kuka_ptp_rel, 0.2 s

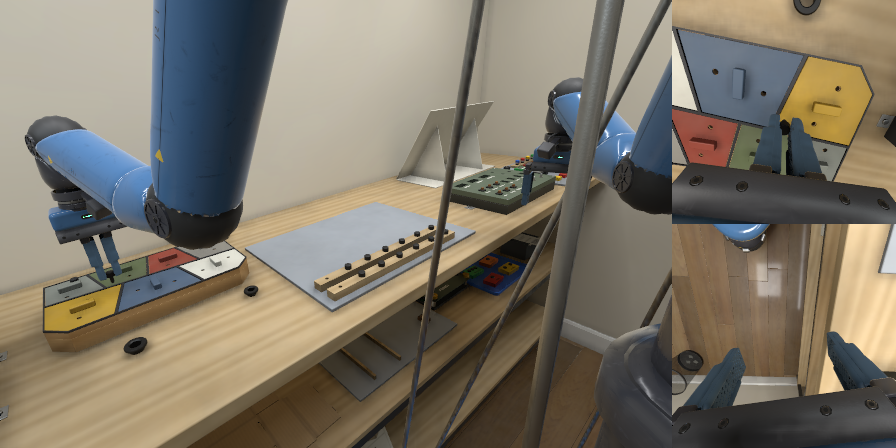R joints 20 9 103 0 -112 28, 456 -353 88, 0 0 -100, 74 67 0, 94. L joints 48 20 88 0 -108 -18, 398 561 90, 0 -1 -100, -50 87 -1, 12. Torso joints 778. Base. Camera -189 230 364, 92 -13 -38, -16 -98 -6

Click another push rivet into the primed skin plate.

L: PTP_REL {A1 3.42, A2 6.71, A3 -10.60, A4 -0.01, A5 3.90, A6 -3.43}
L: GRIP(0.0)
